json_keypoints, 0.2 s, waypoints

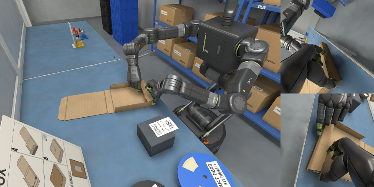R 596 -51 823, -18 -16 -97, 35 91 -22, 46, tips 12 0 124, 15 79 124, 6 43 73, -10 40 65, -21 40 58. L 577 73 837, 24 -27 -93, 33 93 -18, 60, tips 14 4 124, 17 -99 125, 6 -43 74, -10 -40 66, -22 -39 59. Base. Camera 949 631 1386, -37 -69 -62, -89 46 2
{"right": {"points": [617.5, -31.3, 940.0, 584.8, -80.8, 830.6, 608.0, -20.9, 816.4], "thumb": [11.6, 0.4, 123.6], "index": [14.5, 79.2, 124.4], "middle": [6.4, 43.4, 72.6], "ring": [-9.6, 40.4, 64.7], "little": [-21.1, 39.5, 58.5]}, "left": {"points": [548.2, 105.3, 948.9, 590.1, 110.6, 829.6, 563.5, 36.2, 844.0], "thumb": [13.9, 4.0, 124.2], "index": [17.0, -99.3, 125.4], "middle": [6.3, -43.4, 74.2], "ring": [-9.8, -40.2, 66.2], "little": [-21.5, -39.0, 59.5]}, "base": [0.0, 0.0, 0.000]}

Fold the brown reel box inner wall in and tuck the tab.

{"right": {"points": [613.3, -46.3, 943.3, 587.7, -77.7, 827.4, 605.2, -29.5, 822.0], "thumb": [15.5, 6.9, 124.4], "index": [14.8, 83.3, 125.3], "middle": [6.4, 43.9, 73.6], "ring": [-9.7, 40.4, 64.5], "little": [-21.2, 39.6, 58.9]}, "left": {"points": [550.1, 102.9, 949.4, 590.3, 101.6, 831.8, 567.9, 41.9, 842.6], "thumb": [18.1, -5.2, 125.4], "index": [7.7, -96.1, 124.8], "middle": [6.3, -43.4, 74.3], "ring": [-9.9, -40.2, 66.2], "little": [-21.3, -39.0, 59.6]}, "base": [0.2, 0.1, 0.000]}
